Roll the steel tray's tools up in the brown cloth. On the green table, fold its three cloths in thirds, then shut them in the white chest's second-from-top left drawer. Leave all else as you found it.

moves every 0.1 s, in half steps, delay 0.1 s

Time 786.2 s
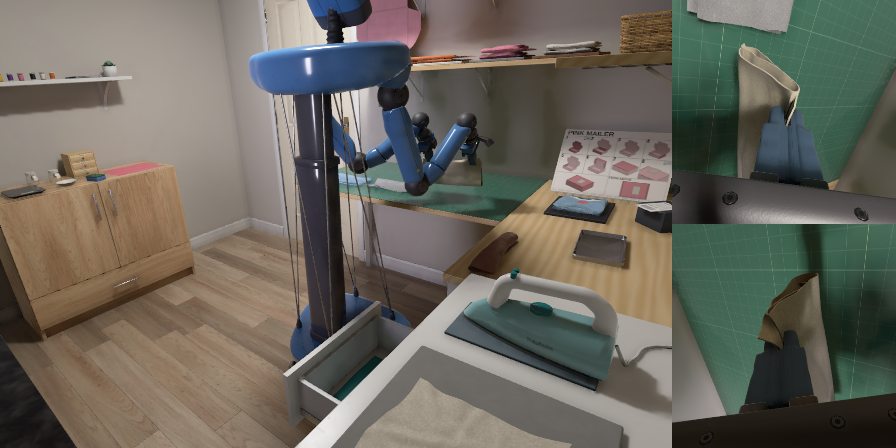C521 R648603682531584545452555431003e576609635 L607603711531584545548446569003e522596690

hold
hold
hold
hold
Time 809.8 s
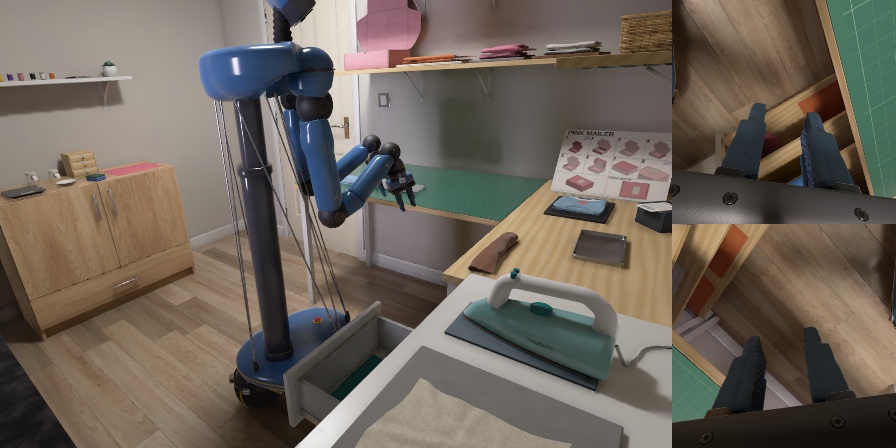C521 R566626615530595508408531476035e495613571 L552626665530595508592469524033e468613669

R503502505 B524507536
B529508543
B532509550
L500500500 B535509555
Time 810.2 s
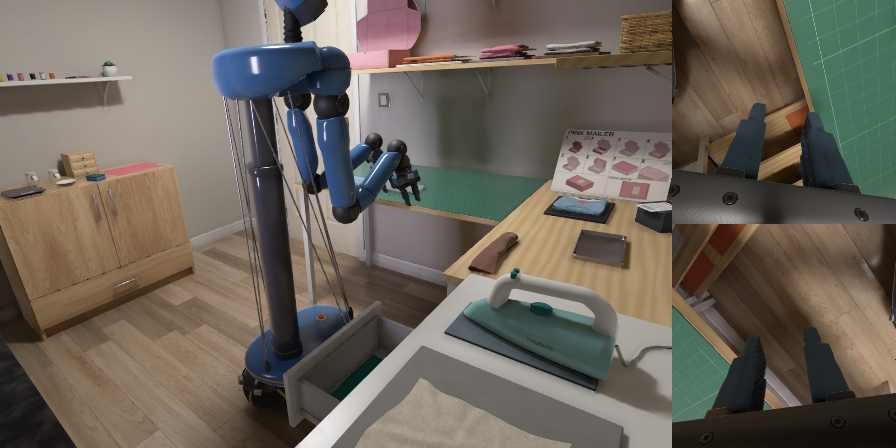C521 R575626635529595511412531465035e511613584 L556626683529595511588469535033e471613677

B536510557
B538511559
B539511560
B538511560
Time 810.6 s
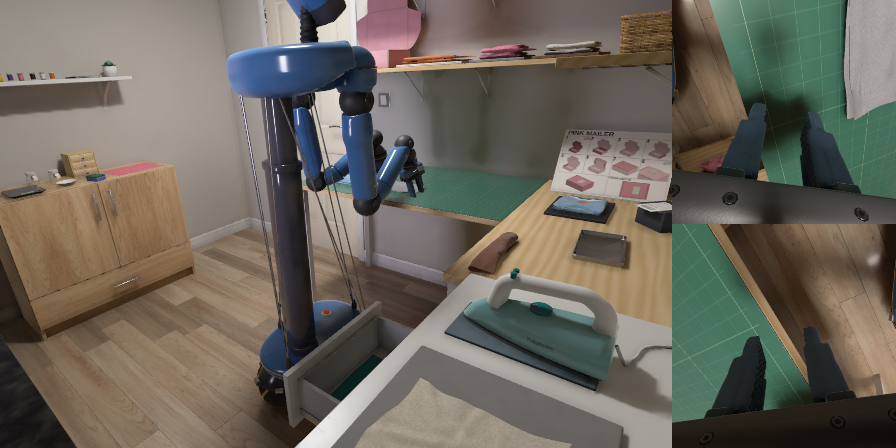C521 R583626665526595516419531450035e530613604 L556626709526595516581469550033e474613688

B536511558
B534510554
B532508549
B528507543
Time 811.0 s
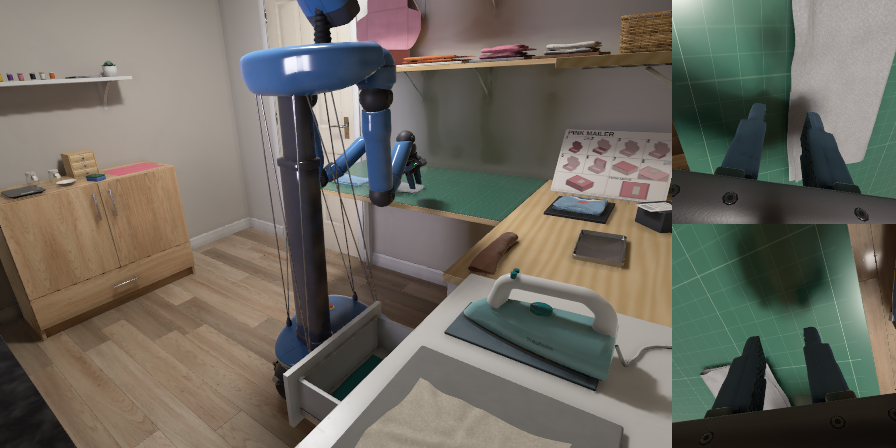C521 R586627693523595520428531438035e541613620 L552627732523595520572469562033e474613697

B523506536
B518505528
B513503520
B507501511
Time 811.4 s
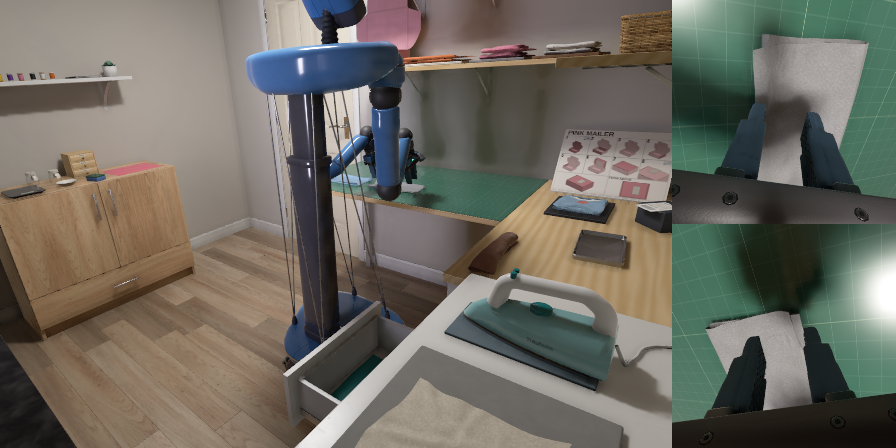C521 R586627713521595522436531430035e549613636 L547627749521595522564469570033e474613704

hold
hold
hold
hold
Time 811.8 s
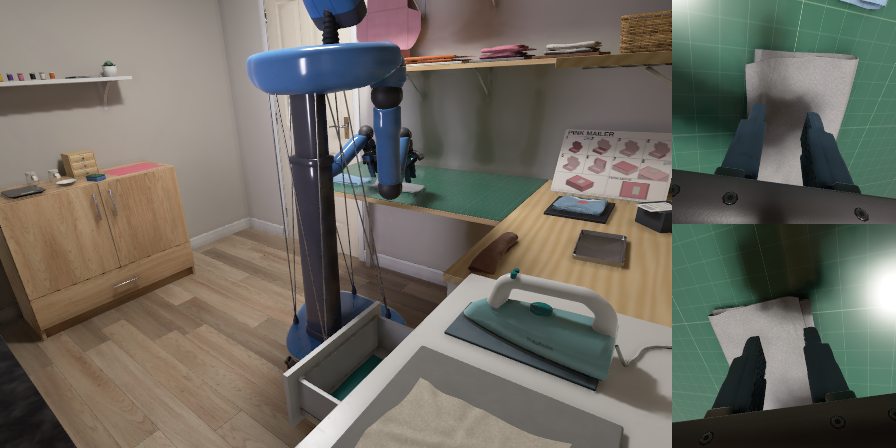C521 R585626716521595523437531429035e550613638 L546626751520595523563469571033e474613705

hold
R495518507494498505500 L493518504494498505500
R491534511488494511500 L487534504488494511500
R491538514487494512500 L484538503487492512500
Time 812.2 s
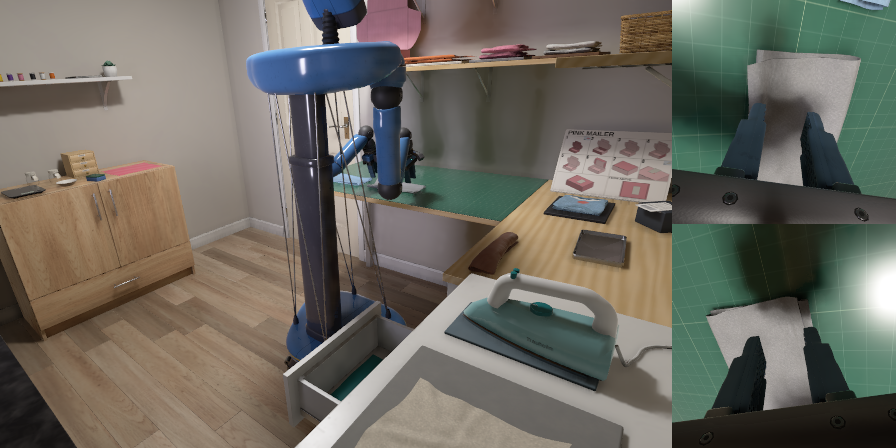C521 R584629717518596520437527427035e551612640 L545629751518596520563473573033e474613706

R491536514488494511500 L484536503485494511500
R494522508493496507500 L490522504
R497506503497498503500
L499500499
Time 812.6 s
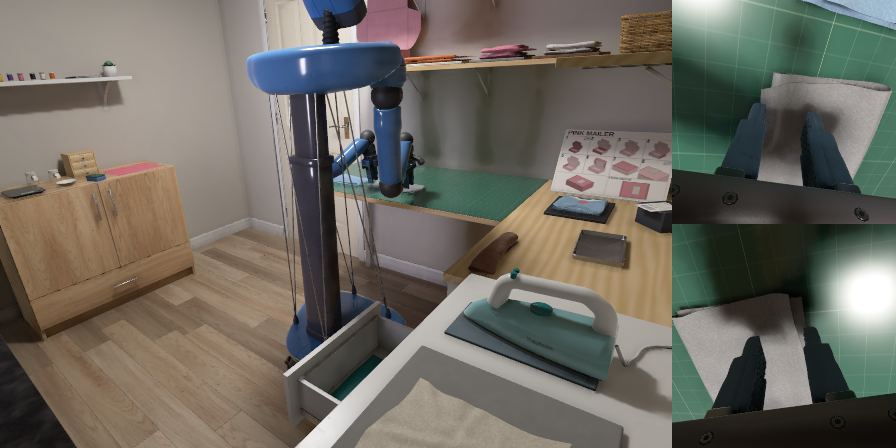C521 R583635719511598514439517423035e552612643 L542635752511598513561483577033e475612706

hold
hold
hold
R497510500499500501500 L503510497499500501503
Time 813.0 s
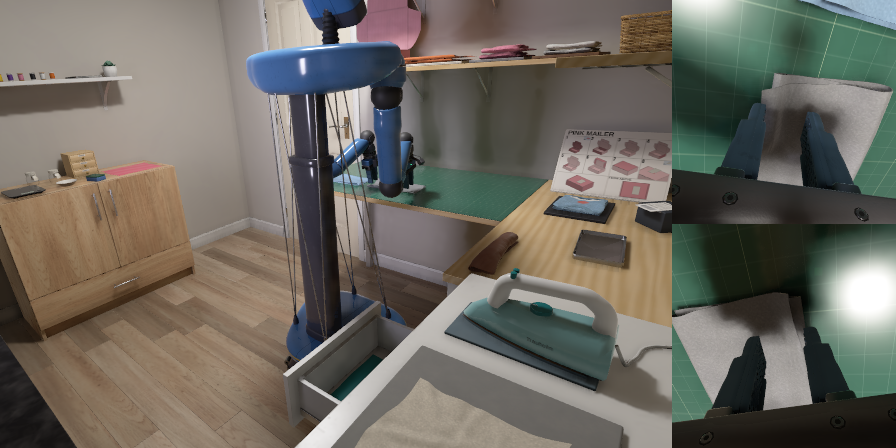C521 R583635719511598514439517423035e552612643 L542635752511598513562482577033e475613706

R493522498497500503500 L505522493497500503505
R493526498497500503500 L505526490496500504500
R494524500497500503500 L503524489
R494518500 L503518495499500501500
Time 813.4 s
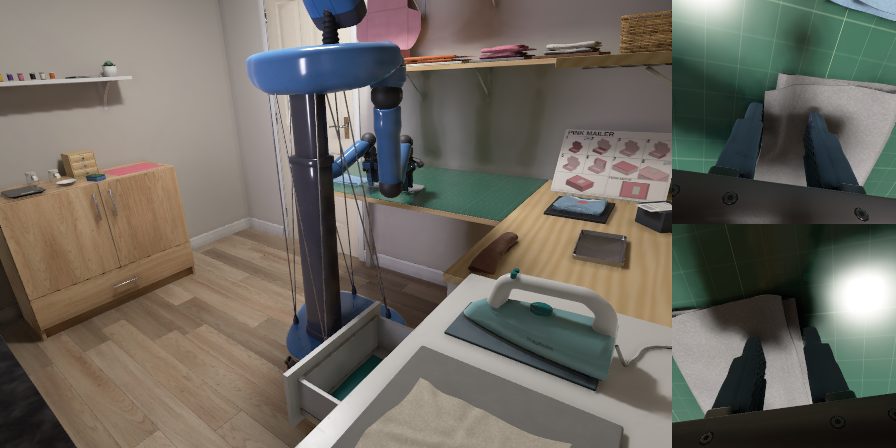C521 R582639719509599512439515423035e551612642 L543639750509599511562485577038e475613706

R497514500 L501514499
R500512500 L500512500
R501510499 L499510499
L500506500
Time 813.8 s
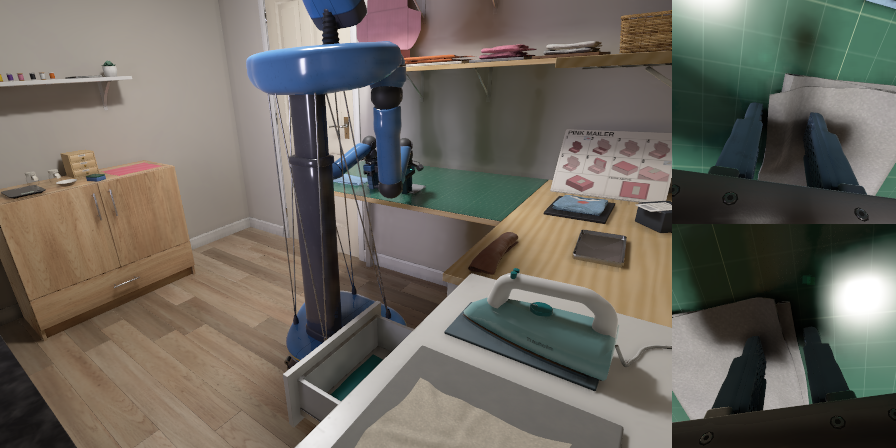C521 R581643719508599511438514422035e551612642 L544643750509599511562486577038e474613706

hold
hold
R500506500500500500495 L500506500500500500495
hold
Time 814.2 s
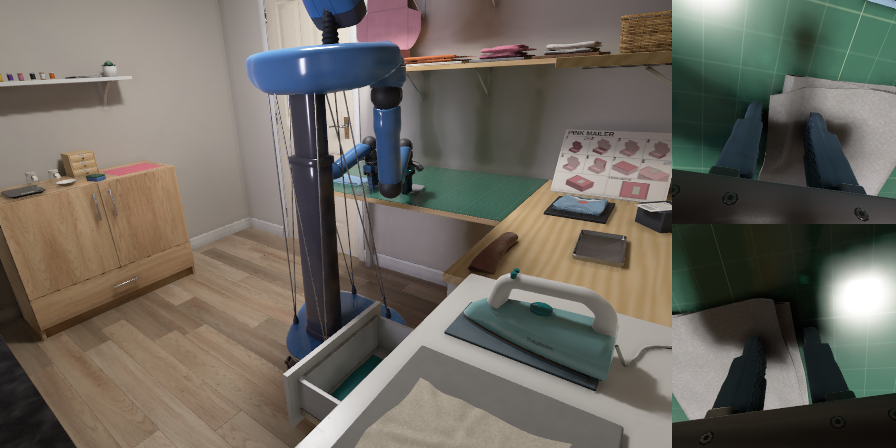C521 R581643719509599511438514422035e551612642 L543643750509599511562486577037e474613706

L501506501
hold
R504504504500500500500
R504506504500500500495 L504506504501500499494
